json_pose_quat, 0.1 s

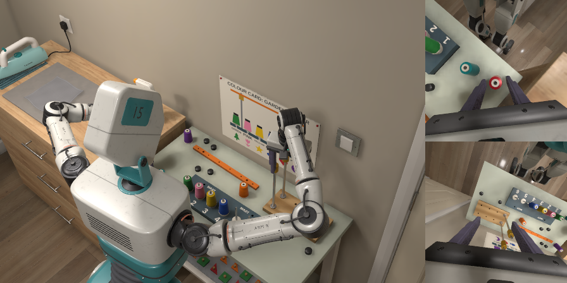R 442 -310 327, 8 1 -100, -14 99 0, 90. L 389 316 38, -23 -21 -95, -67 74 0, 58. Base. Camera -547 -761 1554, 57 43 -70, 56 -83 -6
{"right": {"position": [0.442, -0.310, 0.327], "rotation": [0.042, -0.068, 0.997, 0.004], "gripper": 0.090}, "left": {"position": [0.389, 0.316, 0.038], "rotation": [0.146, 0.356, -0.921, 0.056], "gripper": 0.058}, "base": [0.000, 0.000, 0.000]}

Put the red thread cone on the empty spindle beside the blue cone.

{"left": {"gripper": 0.018}}
